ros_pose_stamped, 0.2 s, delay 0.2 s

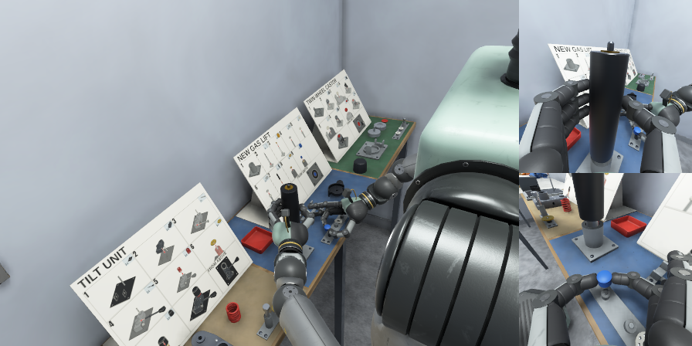R 458 -295 40, 56 73 -40, 81 -57 9, 15, tips 0 -19 129, 23 91 138, 0 14 131, -23 91 138. L 505 -175 196, 51 -86 1, -86 -51 0, 42, tips 0 31 144, 23 -29 146, 0 -29 146, -23 -29 146. Base. Camera 71 464 828, 53 -65 -54, -81 -57 -12
right_pose: {position: {x: 0.4584, y: -0.2954, z: 0.0398}, orientation: {x: -0.730, y: -0.408, z: -0.503, w: 0.218}}
right_gripper: {position: 0.0152}
right_thumb: {thumb_x: 0.0000, thumb_y: -0.0186, thumb_z: 0.1289}
right_index: {index_x: 0.0230, index_y: 0.0911, index_z: 0.1382}
right_middle: {middle_x: 0.0000, middle_y: 0.0144, middle_z: 0.1307}
right_ring: {ring_x: -0.0230, ring_y: 0.0911, ring_z: 0.1382}
left_pose: {position: {x: 0.5046, y: -0.1747, z: 0.1959}, orientation: {x: 0.612, y: -0.349, z: 0.617, w: 0.349}}
left_gripper: {position: 0.0424}
left_thumb: {thumb_x: 0.0000, thumb_y: 0.0308, thumb_z: 0.1441}
left_index: {index_x: 0.0230, index_y: -0.0290, index_z: 0.1464}
left_middle: {middle_x: 0.0000, middle_y: -0.0293, middle_z: 0.1464}
left_ring: {ring_x: -0.0230, ring_y: -0.0291, ring_z: 0.1461}
base: {forward: 0.0000, left: 0.0000, turn_left: 0.000}

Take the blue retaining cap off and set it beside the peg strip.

right_pose: {position: {x: 0.4551, y: -0.3045, z: 0.0287}, orientation: {x: -0.730, y: -0.407, z: -0.503, w: 0.218}}
right_gripper: {position: 0.0001}
right_thumb: {thumb_x: 0.0000, thumb_y: -0.0156, thumb_z: 0.1277}
right_index: {index_x: 0.0230, index_y: 0.0910, index_z: 0.1383}
right_middle: {middle_x: 0.0000, middle_y: 0.0098, middle_z: 0.1279}
right_ring: {ring_x: -0.0230, ring_y: 0.0910, ring_z: 0.1383}
left_pose: {position: {x: 0.5048, y: -0.1744, z: 0.1946}, orientation: {x: 0.613, y: -0.350, z: 0.617, w: 0.348}}
left_gripper: {position: 0.0276}
left_thumb: {thumb_x: 0.0000, thumb_y: -0.0101, thumb_z: 0.1243}
left_index: {index_x: 0.0230, index_y: -0.0040, index_z: 0.1383}
left_middle: {middle_x: 0.0000, middle_y: -0.0044, middle_z: 0.1385}
left_ring: {ring_x: -0.0230, ring_y: -0.0053, ring_z: 0.1382}
base: {forward: 0.0000, left: -0.0001, turn_left: 0.000}
